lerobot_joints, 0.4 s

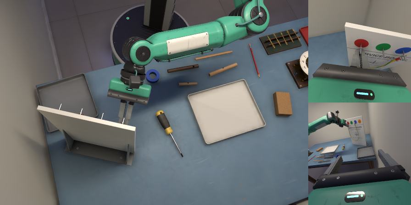R joints -15 23 43 125 -82 74 -47, 439 -403 304, 74 65 -18, 66 -75 -4, 110. L joints 69 23 -69 79 -159 69 63, 841 130 295, 81 8 -58, 10 -99 0, 6. Torso joints 741. Camera 1024 225 1039, -34 -4 -94, -31 95 7
{"right_j1.pos": -14.8, "right_j2.pos": 23.2, "right_j3.pos": 42.7, "right_j4.pos": 125.3, "right_j5.pos": -82.2, "right_j6.pos": 73.7, "right_j7.pos": -46.6, "right_grip.pos": 100, "left_j1.pos": 69.1, "left_j2.pos": 23.0, "left_j3.pos": -69.0, "left_j4.pos": 79.2, "left_j5.pos": -158.7, "left_j6.pos": 68.8, "left_j7.pos": 63.2, "left_grip.pos": 5, "t1.pos": 740.6}

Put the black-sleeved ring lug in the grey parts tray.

{"right_j1.pos": -14.8, "right_j2.pos": 23.2, "right_j3.pos": 42.7, "right_j4.pos": 125.3, "right_j5.pos": -82.2, "right_j6.pos": 73.7, "right_j7.pos": -46.6, "right_grip.pos": 100, "left_j1.pos": 68.6, "left_j2.pos": 23.8, "left_j3.pos": -69.0, "left_j4.pos": 81.9, "left_j5.pos": -159.1, "left_j6.pos": 70.3, "left_j7.pos": 64.0, "left_grip.pos": 0, "t1.pos": 740.6}
